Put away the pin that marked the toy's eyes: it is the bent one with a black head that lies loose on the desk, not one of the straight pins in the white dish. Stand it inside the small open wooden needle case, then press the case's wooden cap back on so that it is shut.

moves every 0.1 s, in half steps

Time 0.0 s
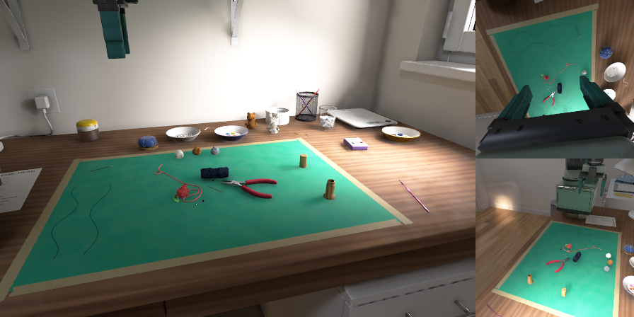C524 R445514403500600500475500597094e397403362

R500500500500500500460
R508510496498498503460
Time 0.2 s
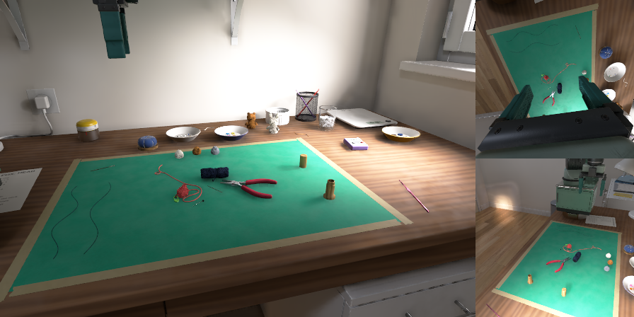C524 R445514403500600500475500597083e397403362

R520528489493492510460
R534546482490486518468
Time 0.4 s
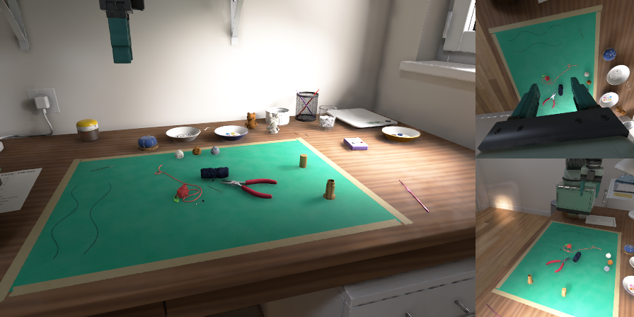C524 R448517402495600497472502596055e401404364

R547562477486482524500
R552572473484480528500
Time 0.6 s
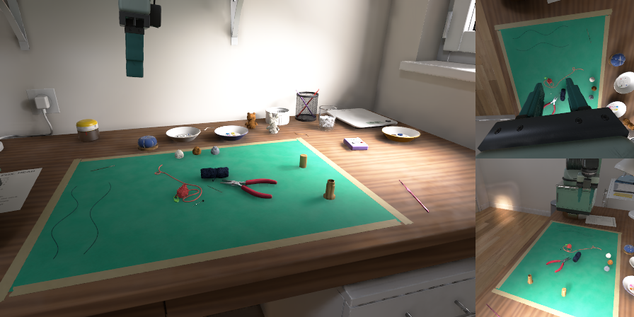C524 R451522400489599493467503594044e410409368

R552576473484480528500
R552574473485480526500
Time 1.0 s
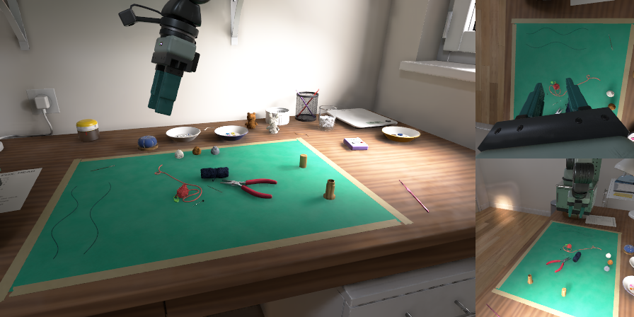C524 R464540393468592476450505587044e431426375

R549576475484478528500
R547576474485478526500
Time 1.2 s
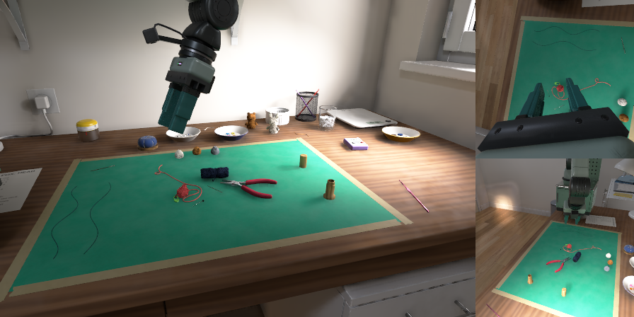C524 R469548390461587468443505582044e439438378

R547580474484480528500
R543582476484480528500
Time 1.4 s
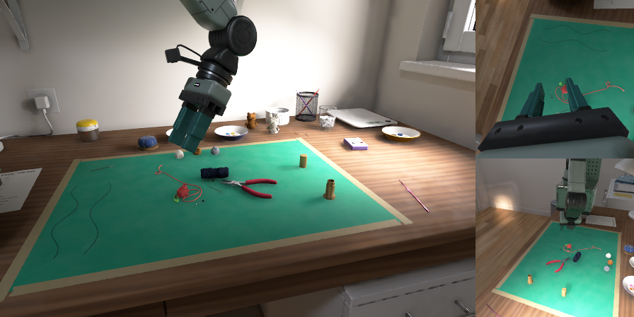C524 R474556388455580460437503577044e446451380

R539584478484478528500
R528576483486484520500
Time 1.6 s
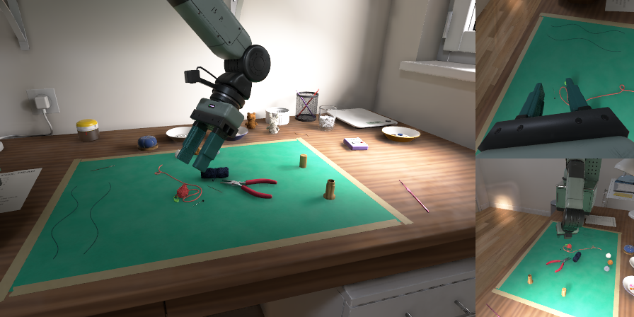C524 R477563386452575454432501574044e451466382

R520568489493490510500
R511548495498496503500
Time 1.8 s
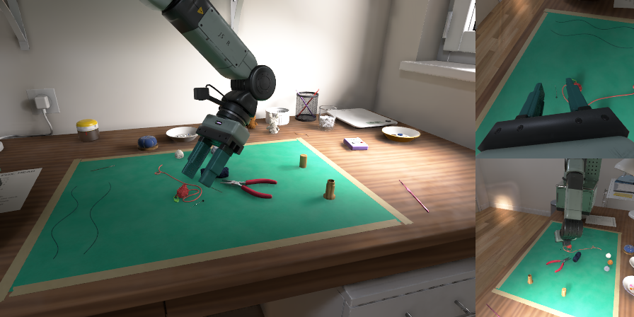C524 R479570384450571450429500571044e453477384

R506528499
R502512501
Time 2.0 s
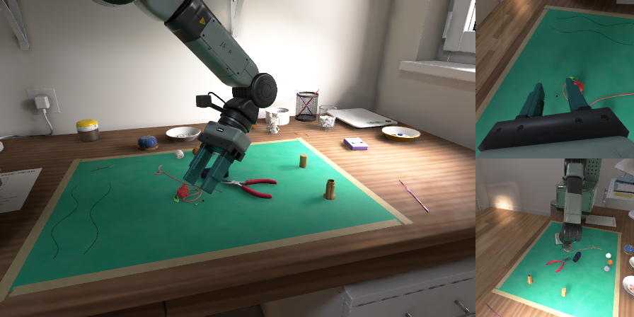C524 R480574384450570450429500571044e453481384

hold
hold
hold
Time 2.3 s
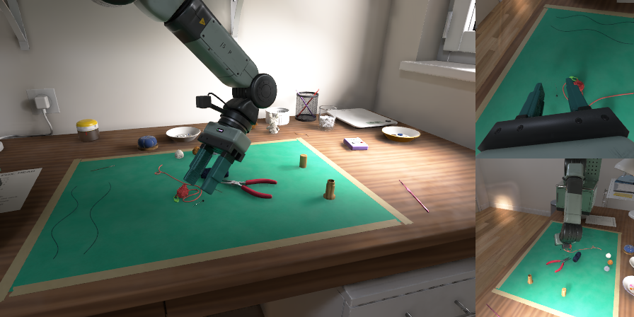C524 R480574384450570450429500571044e453481384

hold
R500502500500500500470
R500506500
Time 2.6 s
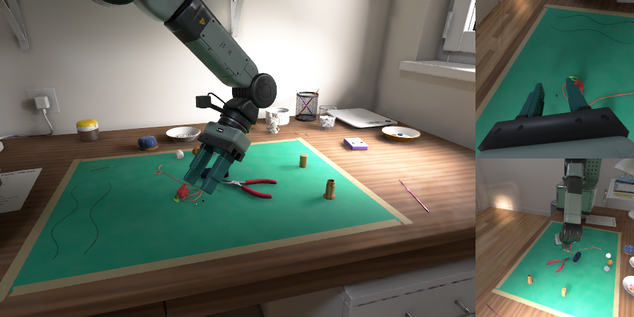C524 R480574384450571450429500571044e453481384

R502510501
R503510499
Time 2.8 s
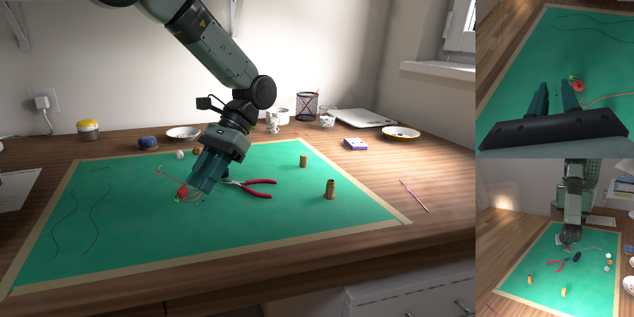C524 R480575384450570450429500571020e453482384

R503512499501498498500
R503512499
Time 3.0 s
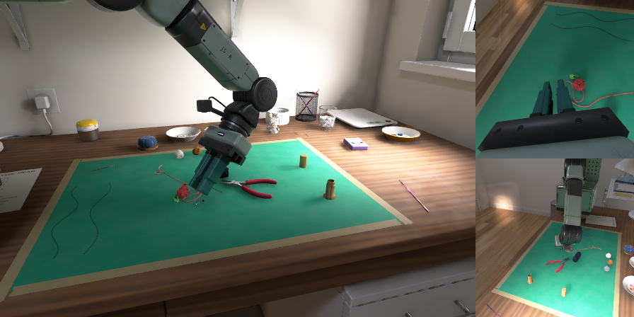C524 R480576384451571450429500570014e453483384

R500512500
R500510500
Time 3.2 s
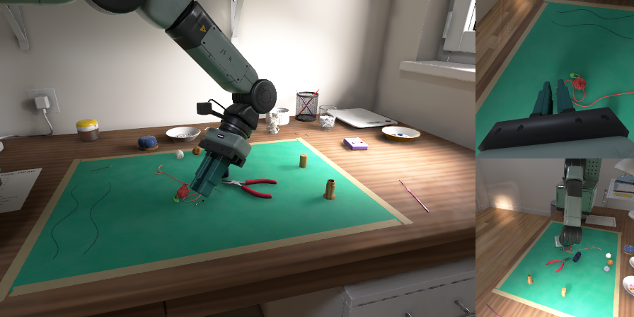C524 R480578384451571450428500570014e453484384

R500512500
R502512501
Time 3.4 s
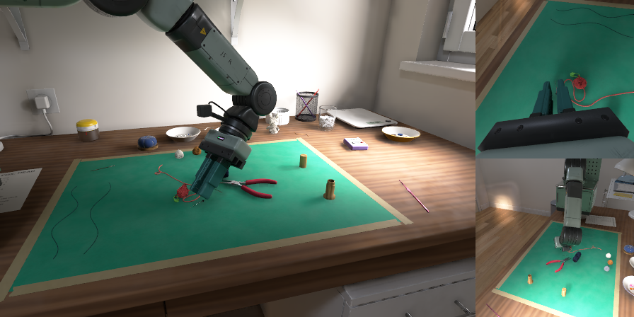C524 R480579384451571450428500570014e453485384

R502510501
R500508500
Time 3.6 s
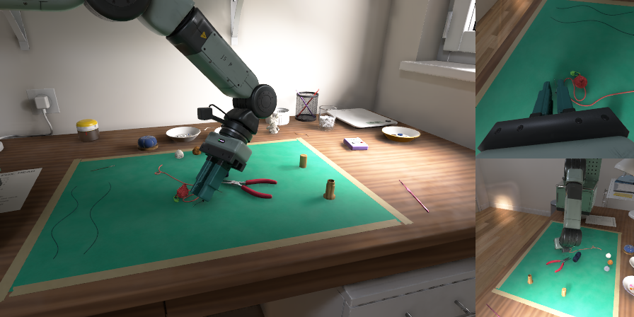C524 R480580384451571450428500570014e453487384

R500506500
R500504500
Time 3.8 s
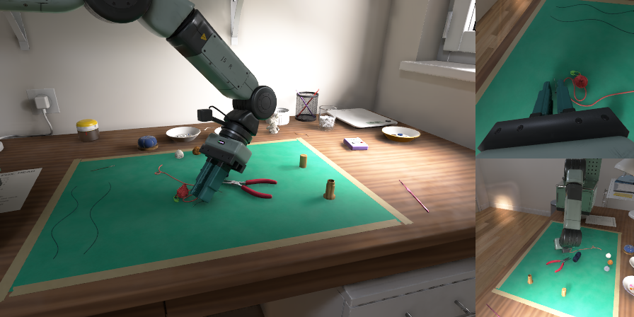C524 R480581384451571450428500570014e453488384

R500504500
hold
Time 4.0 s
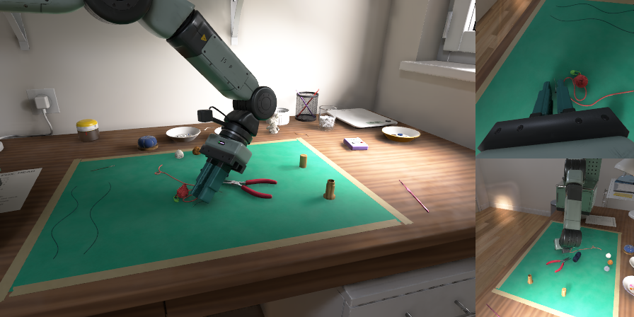C524 R480581384451571450428500570014e453488384

R500504500
R500500500
hold
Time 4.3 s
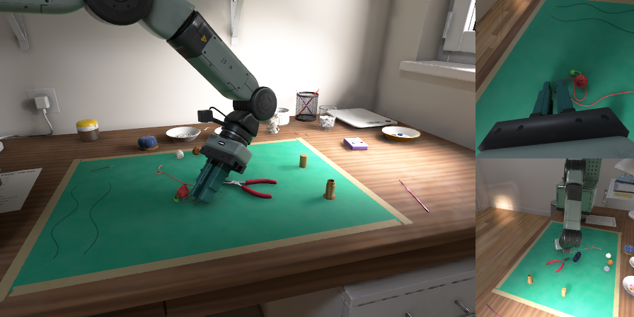C524 R480581384451571450428500570014e453488384

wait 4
R500500500500500500486
hold
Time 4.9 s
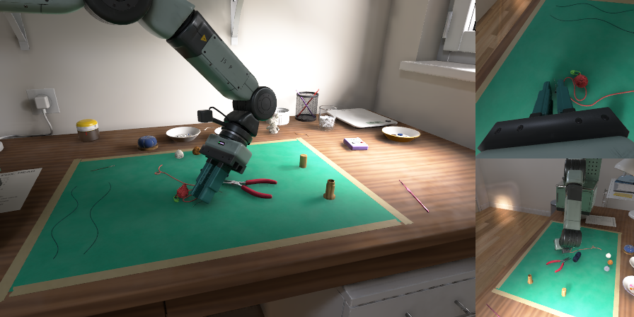C524 R480581384451571450428500570014e453488384

hold
hold
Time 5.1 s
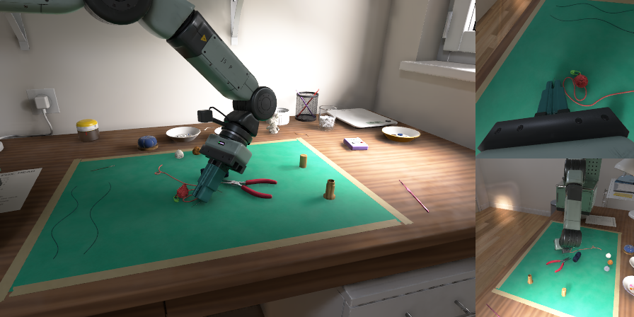C524 R480581384451571450428500570003e453488384

hold
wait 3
R504476501501500498500
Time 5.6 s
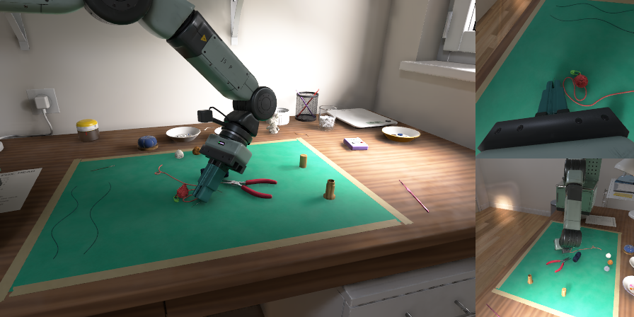C524 R480581384451571450428500570002e453488384

R510454500506500495500
R526442501520500482500
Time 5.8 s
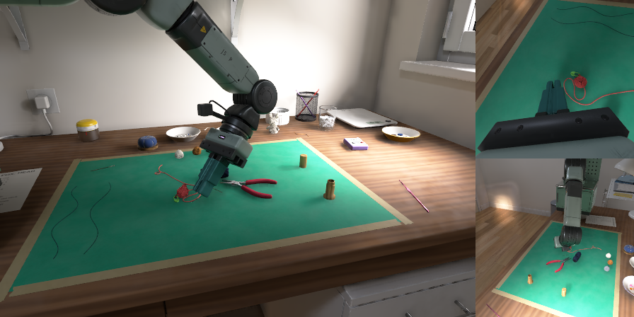C524 R481577384452573451428500570002e453482383

R541442504532500471500
R556448507536500464500
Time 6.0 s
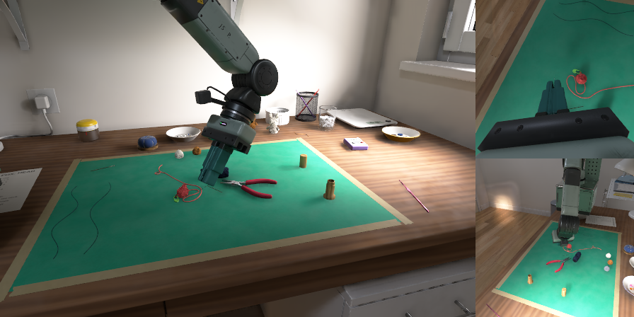C524 R484572384458579456428500570002e453470380

R569454506538500463500
R576466506539500464500
